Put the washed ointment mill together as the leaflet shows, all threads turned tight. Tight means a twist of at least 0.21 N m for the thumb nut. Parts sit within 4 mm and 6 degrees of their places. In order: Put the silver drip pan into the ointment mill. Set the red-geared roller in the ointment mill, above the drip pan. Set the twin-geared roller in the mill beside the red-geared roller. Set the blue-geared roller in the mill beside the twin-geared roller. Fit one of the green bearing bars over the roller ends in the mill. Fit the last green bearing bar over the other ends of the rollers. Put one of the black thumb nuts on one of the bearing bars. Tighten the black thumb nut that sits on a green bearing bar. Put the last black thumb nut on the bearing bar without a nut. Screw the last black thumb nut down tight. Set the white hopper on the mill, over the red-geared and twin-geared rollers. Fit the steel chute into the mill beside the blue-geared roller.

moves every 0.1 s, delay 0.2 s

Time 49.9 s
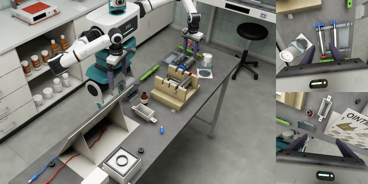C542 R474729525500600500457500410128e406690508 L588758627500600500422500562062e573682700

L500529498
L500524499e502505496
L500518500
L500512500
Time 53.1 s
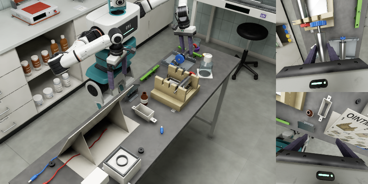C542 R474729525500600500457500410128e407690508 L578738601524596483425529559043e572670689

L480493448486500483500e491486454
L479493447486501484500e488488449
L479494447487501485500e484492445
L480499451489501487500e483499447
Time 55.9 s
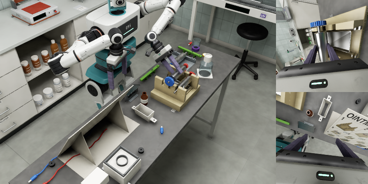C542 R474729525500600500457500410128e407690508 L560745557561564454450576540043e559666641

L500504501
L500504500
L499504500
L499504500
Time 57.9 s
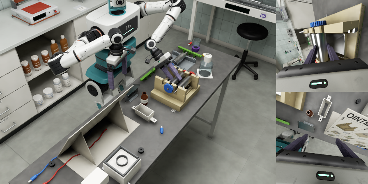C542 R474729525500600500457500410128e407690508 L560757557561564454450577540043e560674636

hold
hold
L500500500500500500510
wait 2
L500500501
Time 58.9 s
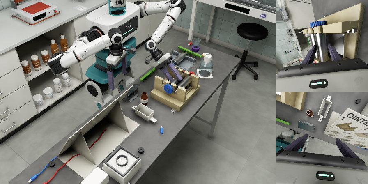C542 R474729525500600500457500410128e407690508 L560758556561564453450577540053e561674636

hold
L499501500
hold
hold
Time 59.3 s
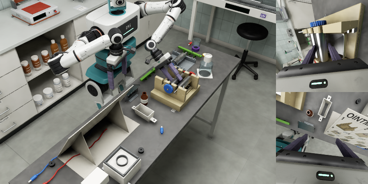C542 R474729525500600500457500410128e407690508 L560758557561564454450577540053e561674636

hold
L495495503e497493500
L491487507
L489472508
L491460508501499500509
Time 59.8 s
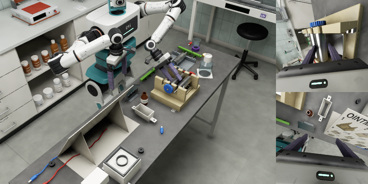C542 R474729525500600500457500410128e407690508 L559757557561564454450577540053e560673636

L497457511501499501500
L503462517502500503500
L508476533505500507500
L512490548508500510500e517491556
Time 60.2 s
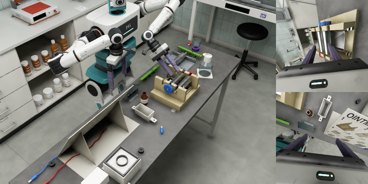C542 R474729525500600500457500410128e406690508 L556742561561565454449576540054e559664642

L514502556510500513500e517499562
L513509558512500516500e516507562
L513513558513500517500
L512513557514500517500
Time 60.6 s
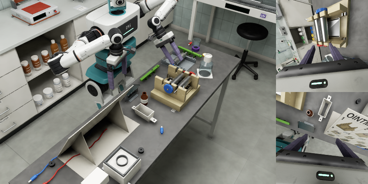C542 R474729525500600500457500410128e406690508 L560736580551577461439564548062e566660665

L512513558514499518500
L511513558514499518500
L511513559514500517500
L512513558513500515500e496520538
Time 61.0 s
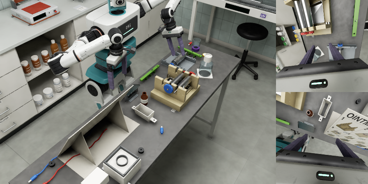C542 R474729525500600500457500410128e406690508 L566741604528593478427536558062e571668690

L512517555511500513500e494519535
L512520549509500510500e494519530
L509521534506500506500e496516519
L505520518503499503500e498511510
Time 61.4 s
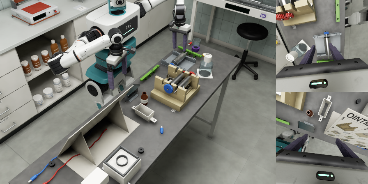C542 R474729525500600500457500410128e406690508 L571747629506600495422508562062e569678708

L502516507
L500512502501500500500
L500507501
L500503500
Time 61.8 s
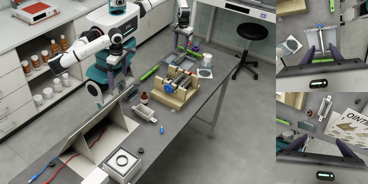C542 R474729525500600500457500410128e406690508 L573755639499600500421500562062e568683714

hold
hold
hold
L500506500
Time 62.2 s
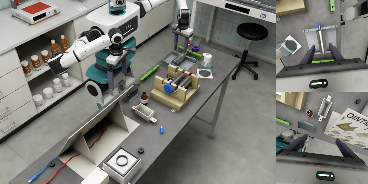C542 R474729525500600500457500410128e407690508 L573757639500600500421499562062e568684713

L500514500
L500525499
L500531498
L499530499
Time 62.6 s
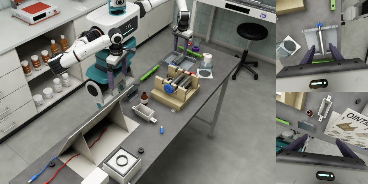C542 R474729525500600500457500410128e407690508 L573761639500600500421499562062e569684713

L499524500499500499500
L500518500
L500512500e501500498
L500506500
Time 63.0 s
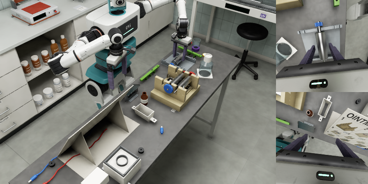C542 R474729525500600500457500410128e407690508 L573773639500600500421500562062e571688712

hold
hold
L500500500500501500460
L500500500500500500460
L500500500500500500460
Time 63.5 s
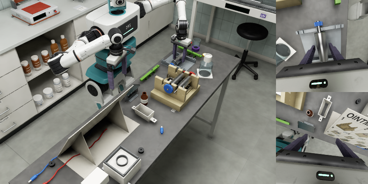C542 R474729525500600500457500410128e406690508 L573776639500600500421500562062e571689711

hold
L500500500500500500460
L500500500500500500490
L500500500500500500490
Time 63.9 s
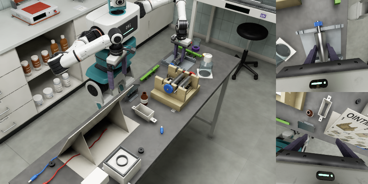C542 R474729525500600500457500410128e406690508 L573776639500600500422500562043e571689711

L500500500500500500490
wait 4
L500493500
L500483500
L501466499
L500452498
L497447491499500499500
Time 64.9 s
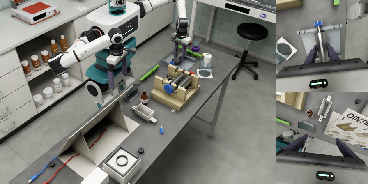C542 R474729525500600500457500410128e406690508 L573771639500600500422500562043e570688712

L495450482498500497500e499477489
L491460467495500493500e501473479
L487470453492500490500
L484480446490500487500
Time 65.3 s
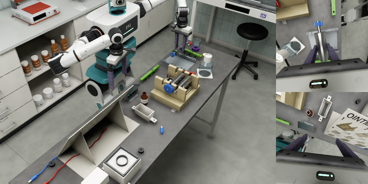C542 R474729525500600500457500410128e406690508 L572750633504600497422505562043e569681711

L485486445488500485500
L486491446487500484500
L487493446486500483500e498479454
L486493445486500483500e494479448
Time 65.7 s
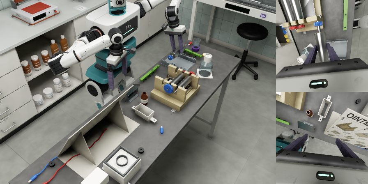C542 R474729525500600500457500410128e407690508 L565742610524595482425530559043e571670696

L485492445486501483500e491482443
L485492444486501484500e487487439
L485492445487501485500e482492438
L485494450489500488500e480497443
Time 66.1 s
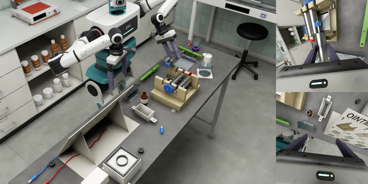C542 R474729525500600500457500410128e407690508 L559740587547581464437559550043e568662673

L487496457492500490500
L491501470495501494500
L496505484497501497500
L500507494
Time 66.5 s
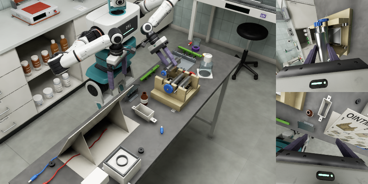C542 R474729525500600500457500410128e407690508 L552738566559566454448575541043e559660648

L500507499
L500504500
hold
hold
